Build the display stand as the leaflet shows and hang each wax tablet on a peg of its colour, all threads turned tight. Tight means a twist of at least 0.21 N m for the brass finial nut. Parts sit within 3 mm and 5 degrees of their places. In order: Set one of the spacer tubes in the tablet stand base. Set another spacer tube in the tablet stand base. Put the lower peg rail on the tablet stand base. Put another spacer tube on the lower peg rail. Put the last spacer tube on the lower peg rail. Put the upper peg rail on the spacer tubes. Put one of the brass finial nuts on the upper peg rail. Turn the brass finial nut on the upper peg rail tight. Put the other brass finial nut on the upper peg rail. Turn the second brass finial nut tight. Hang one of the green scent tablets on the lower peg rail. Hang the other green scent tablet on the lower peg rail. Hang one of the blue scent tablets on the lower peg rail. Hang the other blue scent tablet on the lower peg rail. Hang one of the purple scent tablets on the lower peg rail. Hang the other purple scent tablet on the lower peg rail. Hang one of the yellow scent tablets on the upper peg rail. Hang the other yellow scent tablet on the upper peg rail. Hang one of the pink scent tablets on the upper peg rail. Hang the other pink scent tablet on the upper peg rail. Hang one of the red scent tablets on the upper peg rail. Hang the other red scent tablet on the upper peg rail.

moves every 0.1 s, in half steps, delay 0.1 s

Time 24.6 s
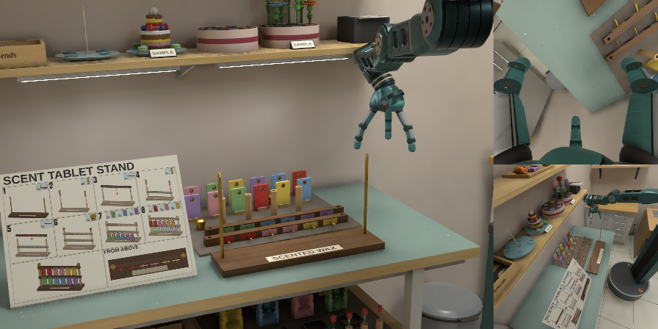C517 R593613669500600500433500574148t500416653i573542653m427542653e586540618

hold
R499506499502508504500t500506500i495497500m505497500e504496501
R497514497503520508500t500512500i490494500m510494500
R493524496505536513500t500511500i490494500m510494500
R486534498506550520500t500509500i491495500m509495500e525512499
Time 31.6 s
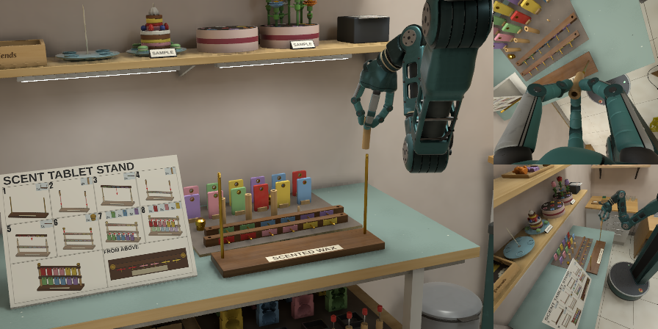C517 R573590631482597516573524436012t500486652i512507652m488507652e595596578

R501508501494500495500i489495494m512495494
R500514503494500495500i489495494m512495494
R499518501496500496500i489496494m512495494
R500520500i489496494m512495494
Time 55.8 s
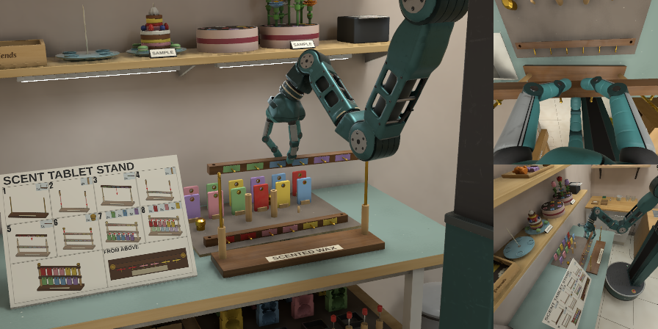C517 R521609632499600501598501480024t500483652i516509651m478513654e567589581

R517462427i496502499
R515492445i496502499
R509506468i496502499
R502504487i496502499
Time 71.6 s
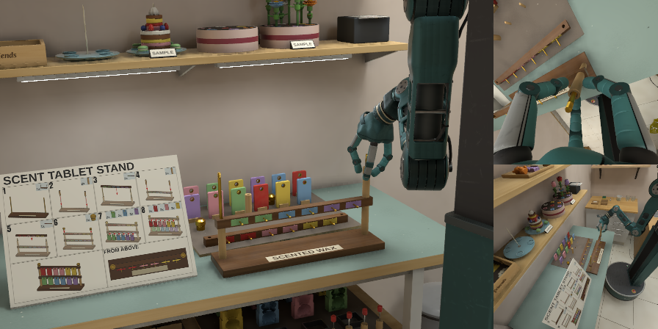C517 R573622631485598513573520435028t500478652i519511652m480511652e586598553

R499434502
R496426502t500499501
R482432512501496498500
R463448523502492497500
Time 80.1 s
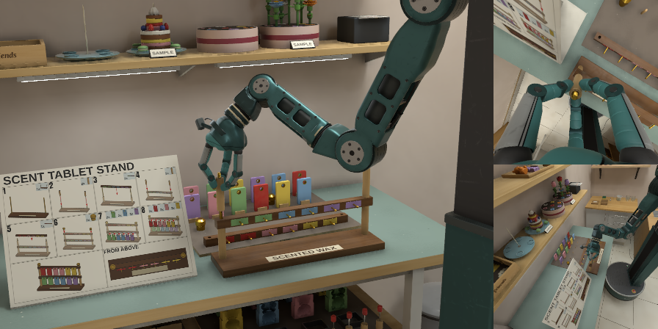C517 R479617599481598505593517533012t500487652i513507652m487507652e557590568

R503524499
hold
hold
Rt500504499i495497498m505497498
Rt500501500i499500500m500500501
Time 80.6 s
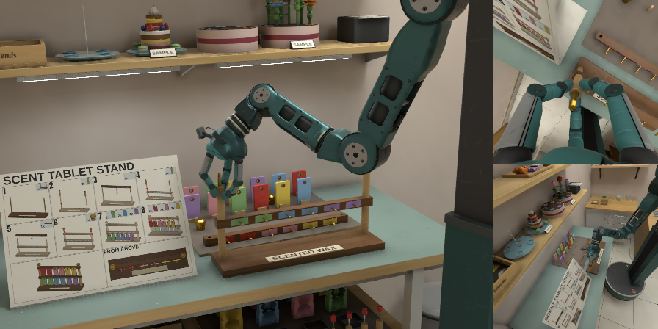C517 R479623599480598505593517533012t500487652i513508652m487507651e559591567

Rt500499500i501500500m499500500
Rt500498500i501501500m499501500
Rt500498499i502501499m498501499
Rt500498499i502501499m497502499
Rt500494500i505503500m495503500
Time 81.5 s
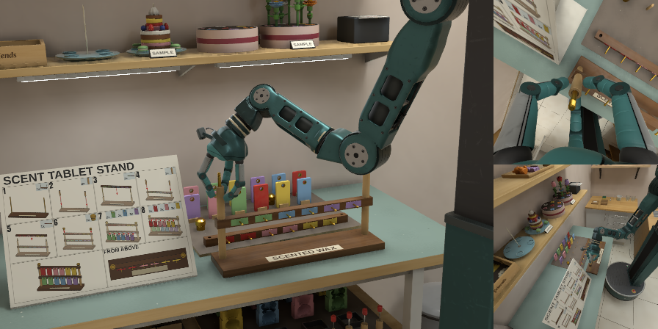C517 R480623599481598505593517533028t500478652i520511652m481511652e559591567

R500464500
R500442500
R499426502
R505430511498504499500t500494500i505503500m495503500
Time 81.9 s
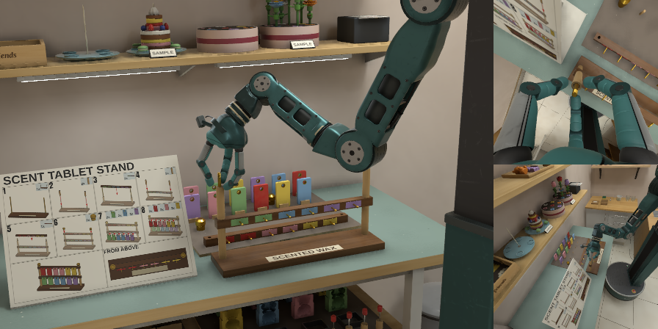C517 R480614599480598505593517533029t500477653i520511652m481511652e557590568

R515448524496512499500t500492500i507504500m493504500
R526482544494520498500m493504500
R541520565493524496500t500496500
R551552579494524491500
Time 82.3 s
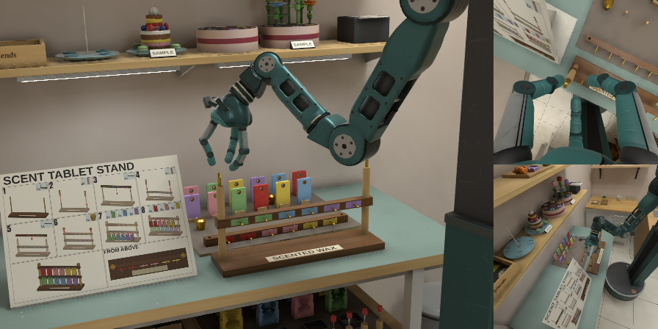C517 R484606606482598504596517522044t500470653i526515652m474515652e554588573

R556574583497520491500
R559586580497520491500
R562590577497520491500
R561592574498518492500
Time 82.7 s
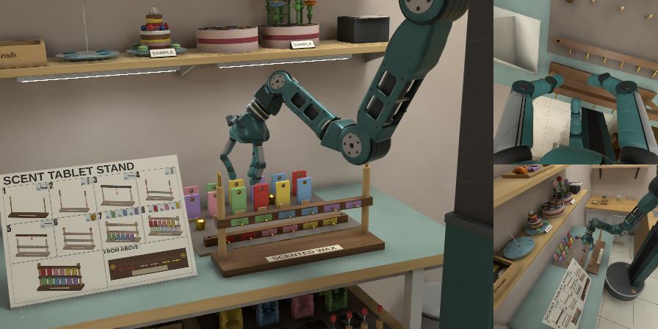C517 R497623624489599502599511505046t500469653i527515652m473516652e560589576

R561592574499518490500
R559590573499518490500
R556590568498518492500
R544584553498516492500
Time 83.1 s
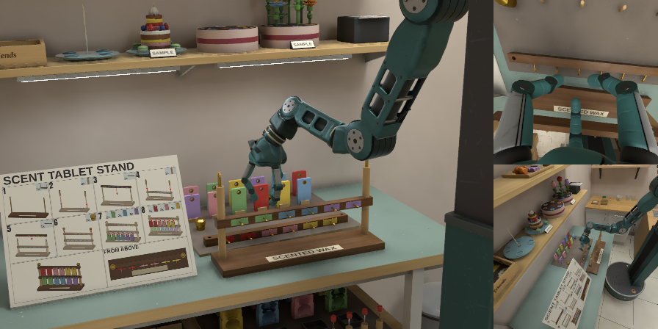C517 R510643640497600501600503491046t500469653i527515652m473516652e564588581

R528564533501510496500
R513538516502506497500
R504514505
hold
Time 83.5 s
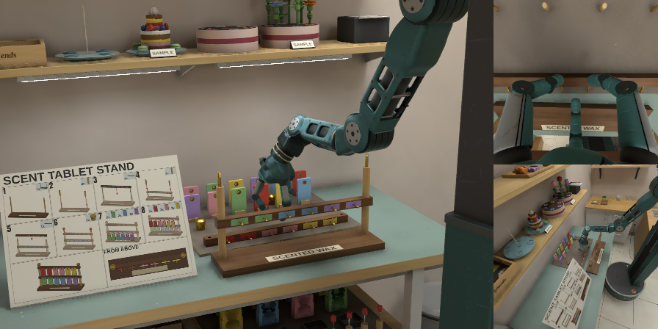C517 R516655647500600500599500484046t500469653i527515652m473516652e565585587

hold
hold
R497522501
R496542499497500501500
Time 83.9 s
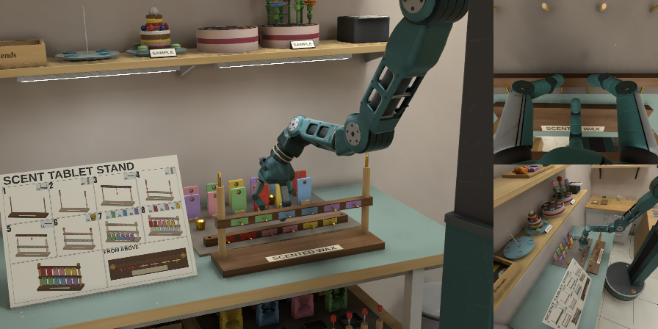C517 R516655647500600501599500484046t500469653i527515652m473516652e564586587

R496546499
R499538502t500503500i498499500m502499500
R500522500t500509500i493496500m507496500
R500506500t500513500i490494500m510494500
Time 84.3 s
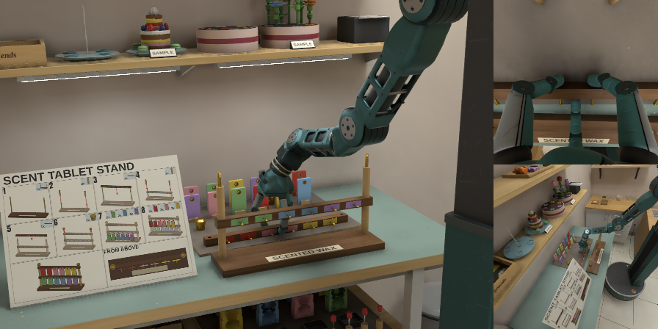C517 R515665647500600499599499484044t500470653i526515652m474515652e562583590

Rt500508500i490494500m510494500
Rt500506500i496498500m500500499
Rt500503499m503498499
Rt500506497i496497497m508495496
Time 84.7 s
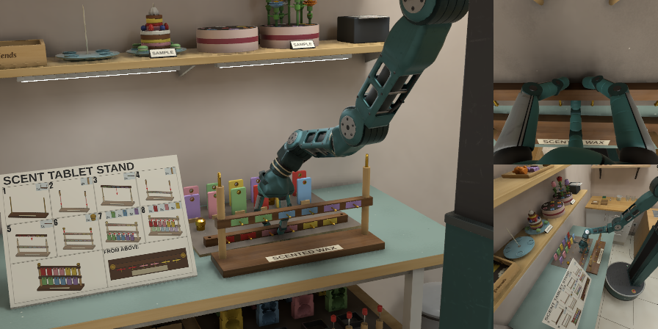C517 R515665647500600500599500484029t500479653i519511653m478513653e562583590

Rt500506497i493496497m512493496
R500498500i494497497
R500484500m510494496
R500466500i496498498
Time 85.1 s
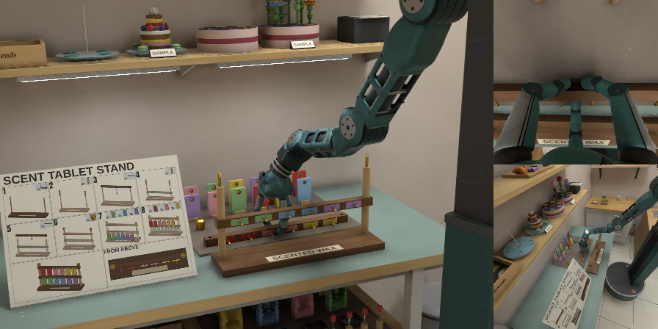C517 R515665646500600499599500484026t500481652i517510652m478512653e562583590

R501442498
R504420491
R509406479
R510402471i496499498
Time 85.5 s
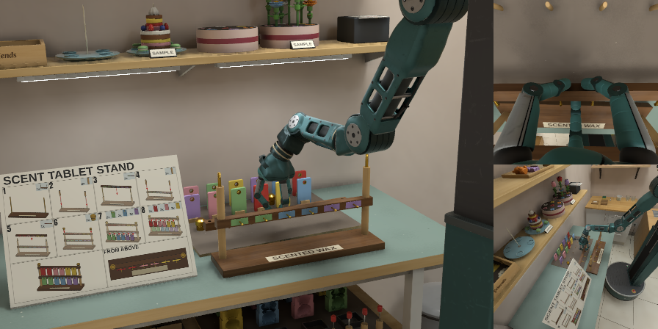C517 R516650645500600500599500484025t500482652i516509651m478512653e565586586

R509398468500502500500i496499498
R510398466i495500499
R512398467498502499500i495500499
R512400467498504499500i495500499
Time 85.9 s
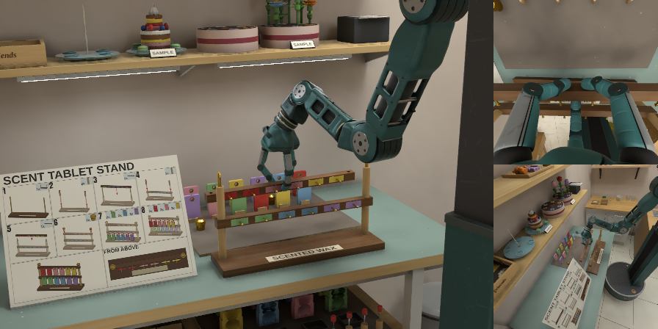C517 R518628638500600500599500483025t500482652i517510651m478512653e567589580

R514400461i495500498
R515404452499502497500i495500498
R517420442499502497500i495500498
R520442437498502499500i495501498
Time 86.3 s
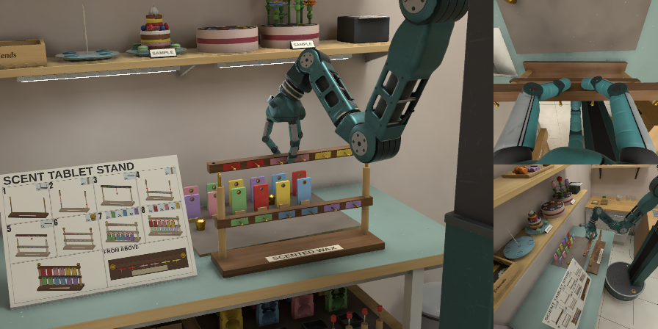C517 R522607628500600501598500481025t500482652i516509652m478512653e567589580

R519474443t499503499i496501499
R513498458499500502500i496501499
R507506478i496501499m511493495
R502502494i495501499
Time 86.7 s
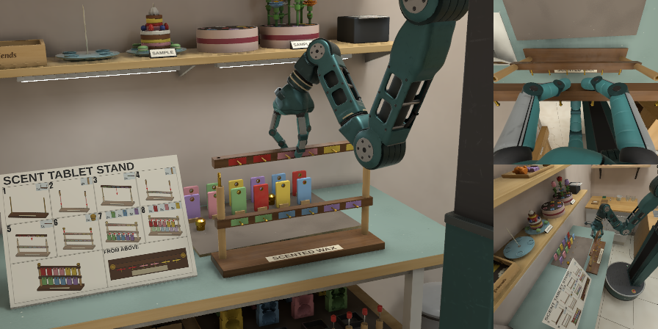C517 R525603617500600501598500480026t500481652i517510652m478512653e568591575

R498500499498498499500i495501499
R499500502i495501499
Ri495501499
R500500500i495501499
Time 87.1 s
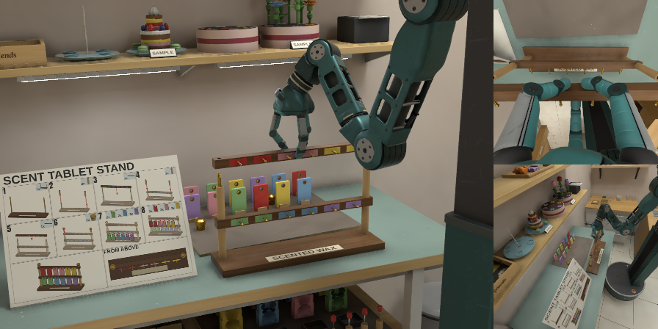C517 R525603617500600500598500481026t500481652i517510652m478512653e568592574

R498506499496502499500i495501499
R498512499494502498500i495501498
R499514502i495501498
R499516502i495501498
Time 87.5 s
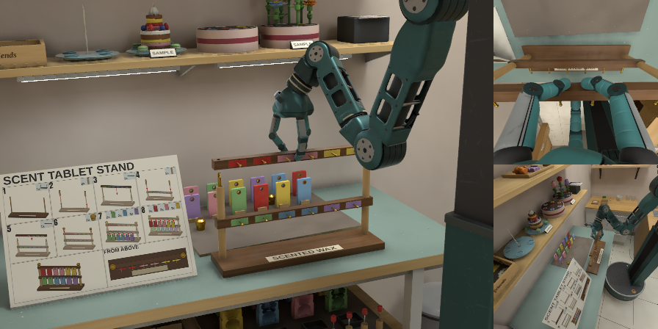C517 R525605617501600497598499480026t500481652i517510652m478512653e568592575

R500514500i495501499
R501512498i496501499
R500508500i495501499
Ri495501499
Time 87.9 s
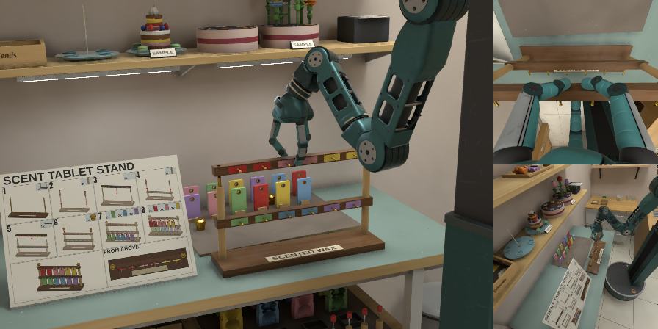C517 R525608617501600497598498480026t500481652i517510652m478512653e569592573

Ri495501499
Ri495501499
Ri495501498
R501504498i495501498
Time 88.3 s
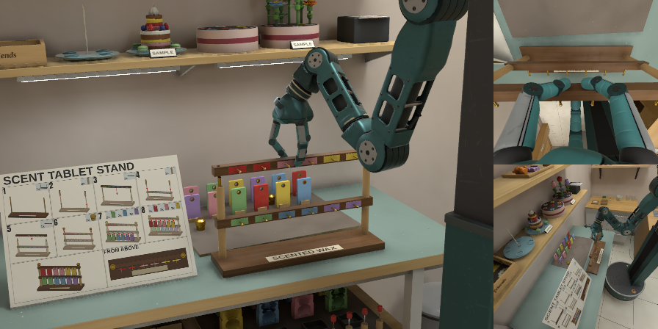C517 R525608617501600497598498480026t500481652i517510652m478512653e570592573

R501508498499500497500i495501498
R501510498i495501499
R500508500i495501499
Ri495501499
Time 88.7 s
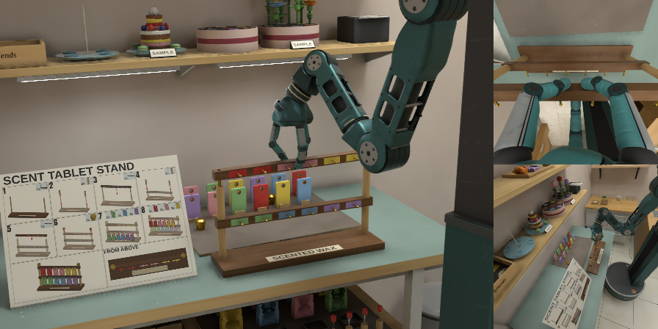C517 R525610617502600497598497480025t500481652i517510652m478512653e570593572

Ri495501498
Ri495501498
Ri495501498
R500502500i495501499
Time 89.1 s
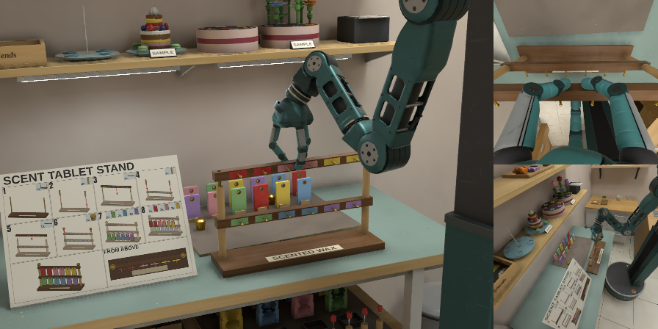C517 R525611617502600497598497480025t500481652i516510652m478512653e570593572

R500510500i496501499
R500516500499502502500i495501499
R500520500i495501499
R500518500i495501499
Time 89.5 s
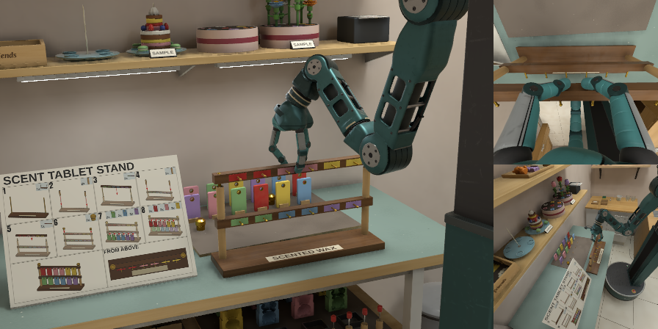C517 R525613617501600496598498479026t500481652i517510652m478512653e571593571

R501510498i495501499
R500502500i495501498
Ri495501498
Ri495501498
R500502500t500503499i497501499m508495496
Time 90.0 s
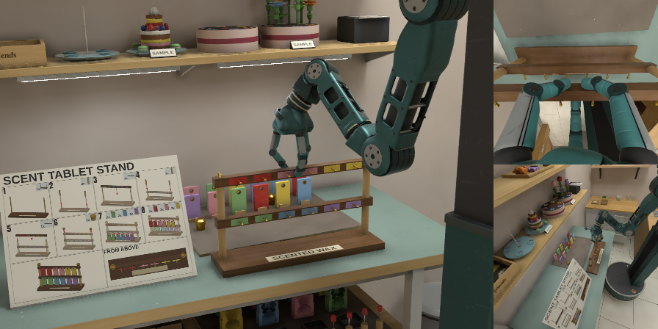C517 R525615617501600497598498479025t500481652i517510652m479512653e572594570

Rt500501500i499500500m503498499
Rt500499500i501500500m499500500
Rt500498500i501501500m499501500
Rt500498500i502501500m499501500
Rt500497500i503502500m498501500
Rt500493500i506503501m496502500
Rt500491500i508505500m495503499
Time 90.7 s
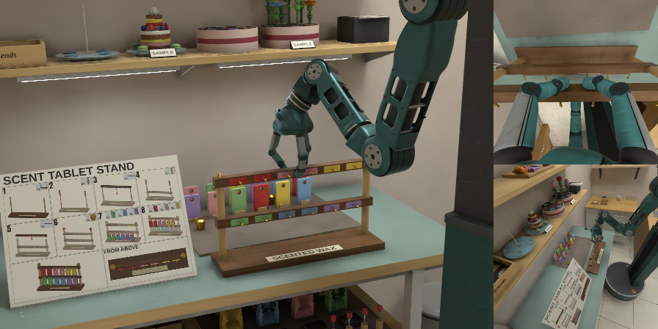C517 R525615617501600496598498479031t500478652i519511652m476514654e572594569

Rm497502499
Ri504502500m500500499
R500496500
R500478500
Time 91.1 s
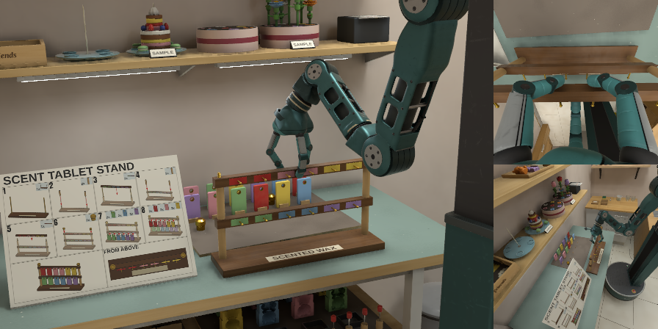C517 R525615617501600496598498479045t500470652i526515652m473516653e572594569

R499458502t500503500i499499501m502499500
R493442503503500502500t500502499i498499499m503499499
R483434508508502506500t500506498i494496498m507496498
R462436518513502509500t500501500i499500500m501500500
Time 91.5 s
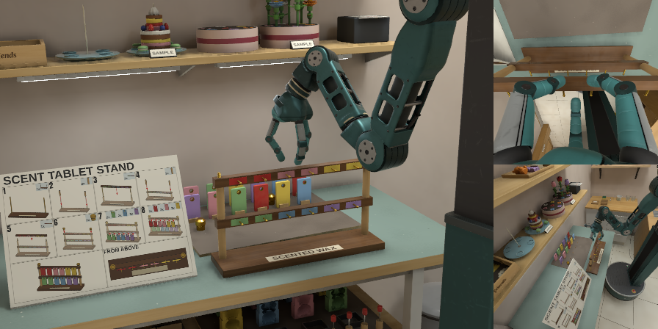C517 R524605618500600499598500479041t500472652i525514652m475515652e569592573

R440442530517504514500t500503499i496498499m503498499
R420442538521504519500t500498501i501501501m499501501
R408442545524504521500
R407442546527504520500
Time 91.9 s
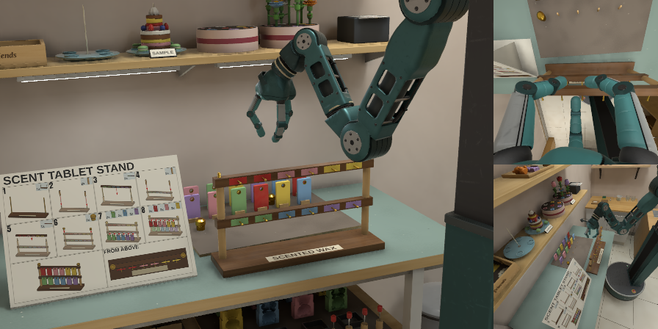C517 R509592625489599513596514477036t500474652i522513651m477513652e561588579

R415446542526502519500
R436458532519500515500
R458474520512500511500
R479486510507500507500
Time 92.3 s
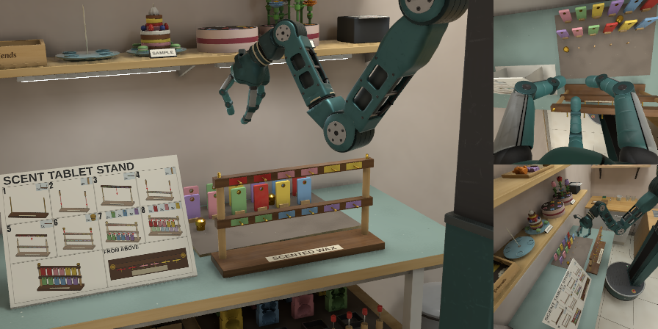C517 R494582633478594527594528479038t500473652i523513652m476514652e553583582

hold
hold
hold
R500502500
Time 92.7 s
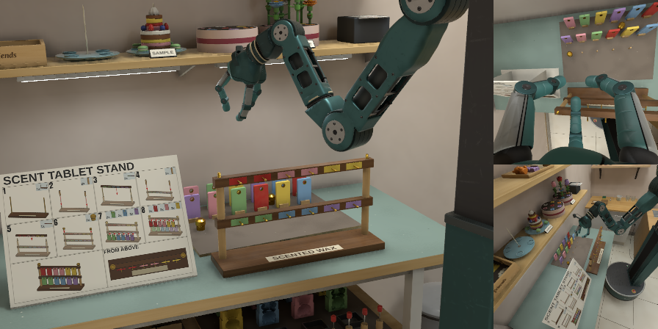C517 R491581634475592530593531480038t500473652i523513652m476514652e552583583

R500508500e500508500
R500518500e500518500
R500530500e500530500
R500540500e501538498
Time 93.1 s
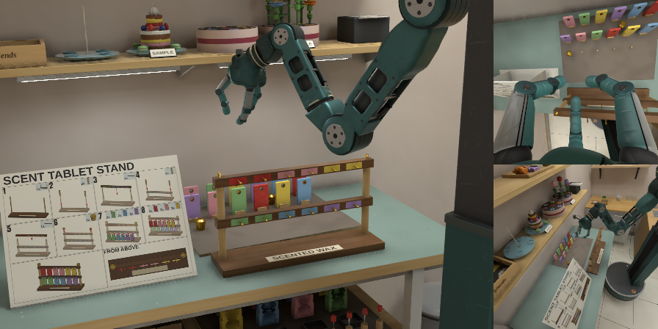C517 R491583634475592530593531480038t500473652i523513652m476514652e552585582

R500550500e503544495
R500548500e503544495
R500542500e501542498
R500538500e500540500
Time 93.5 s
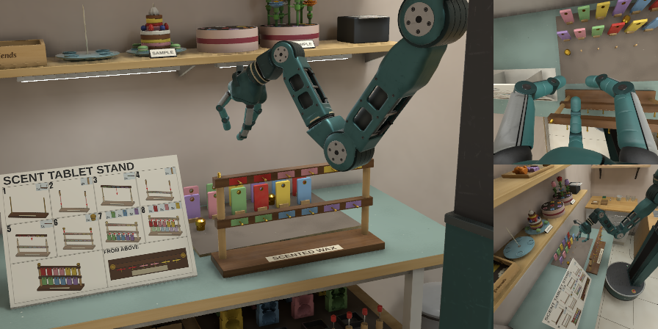C517 R491594634475592530593531480038t500473652i523513652m476514652e553594582

R500536500e499540502
R500540500e500540500
R500540500e500540500
R500540500e500540500
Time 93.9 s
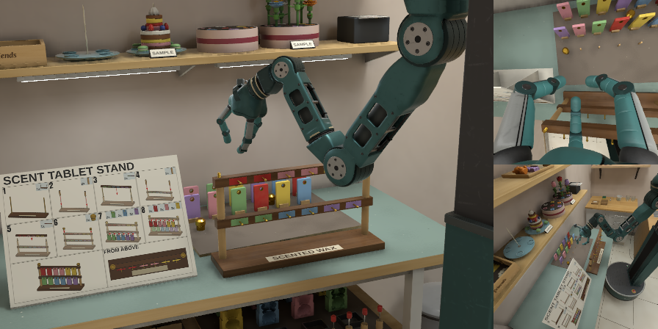C517 R491603634475592530593531480038t500473652i523513652m476514652e553603582

R500538500e499540502
R500540500e500542500
R500540500e500540500
R500540500e500540500
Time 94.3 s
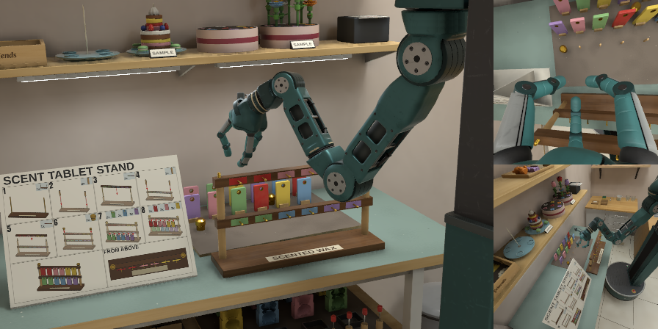C517 R491612634475592530593531480038t500473652i523513652m476514652e553612582

R500538500e500540500
R500534500e497538501
R500526500e494534506
R500514500e495522504
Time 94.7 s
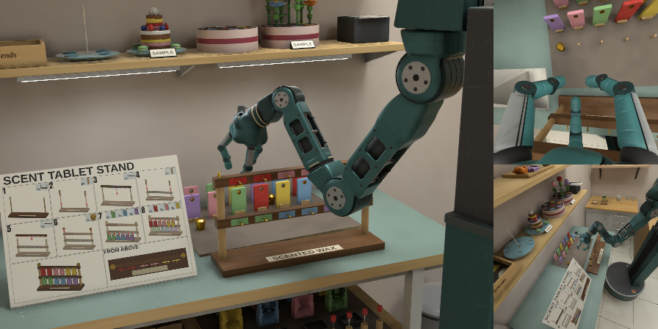C517 R491620634475592530593531480038t500473652i523513652m476514652e553620582

hold
hold
hold
hold
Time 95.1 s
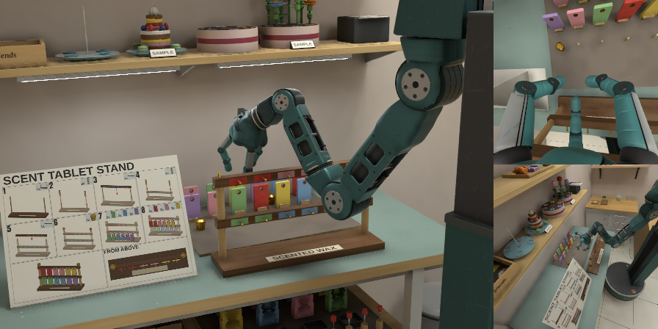C517 R491620634475592530593531480038t500473652i523513652m476514652e552623583

hold
R482506498503512495500
R461510498504524486500
R433518506501532477500
R413526519497534472500
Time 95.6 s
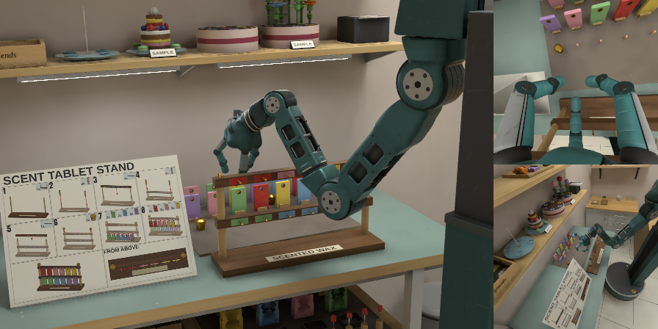C517 R488621634480592532592529474038t500473652i523513652m476514652e547621581

R417534531492522473500
R434538542484508477500
R449546552480496487500
R457558558480486501500
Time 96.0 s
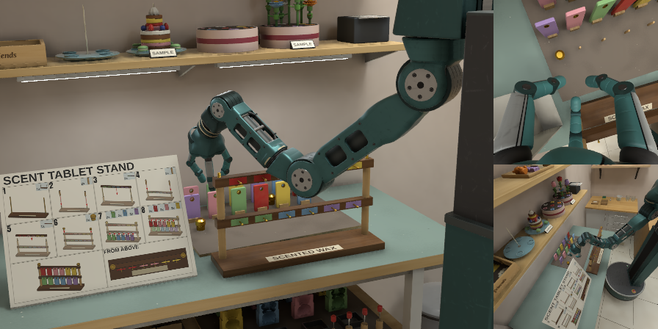C517 R471629640508596528590506456038t500473652i523513652m476514652e531607585

R465566556481482511500
R478558543487484516500
R490542527493488517500
R497522512
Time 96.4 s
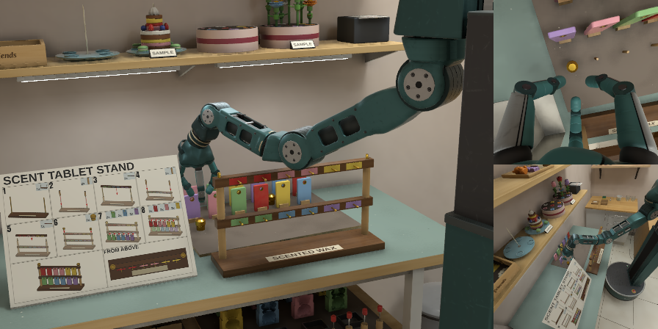C517 R463642651503599515594503465038t500473652i523513652m476514652e529596595

hold
hold
hold
R499516504
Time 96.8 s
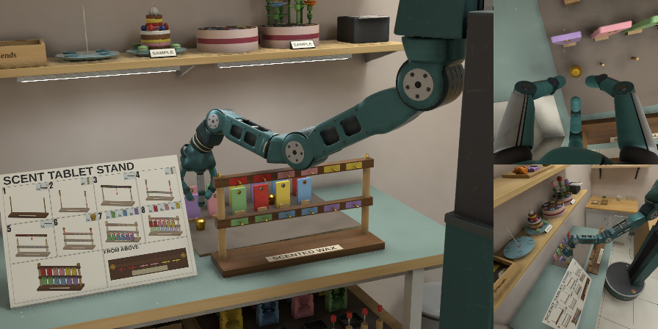C517 R462644652498599514594507468038t500473652i523513652m476514652e530597596

R498530506
R500542507497500501500
R500548507
R497552508
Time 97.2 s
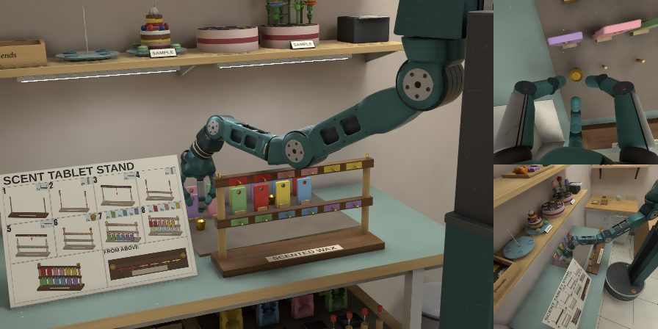C517 R462650653497599513594507467038t500473652i523513652m476514652e530596597

R497552508
R498542506
R501530503t500502500i499499500m502499500
R501514503t500508500i494496500m507496500
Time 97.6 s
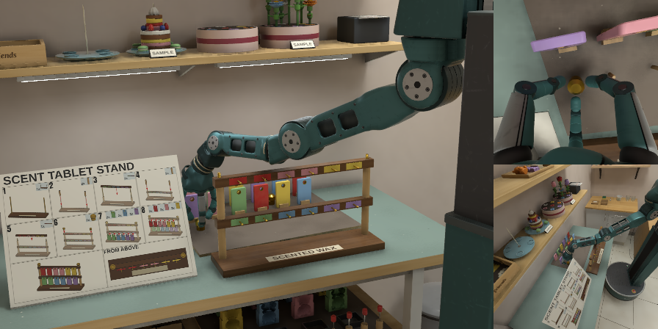C517 R462661655497599513594507467038t500473652i523513652m476514652e528590599

Rt500507500i495497500m505497500
R500500500t500503499i495497498m505497498
Rt500503498i494497497m506496497
hold
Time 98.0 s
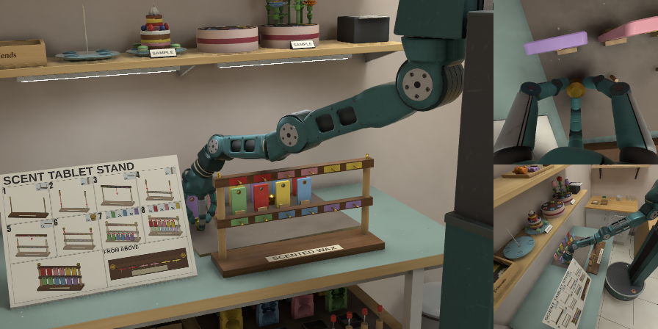C517 R462663655497599513594507467028t500478652i519511652m480511652e528588600

R498498499t500505498i494496498m507496497
R499484497
R501464496t500505499
R503442492i493496498
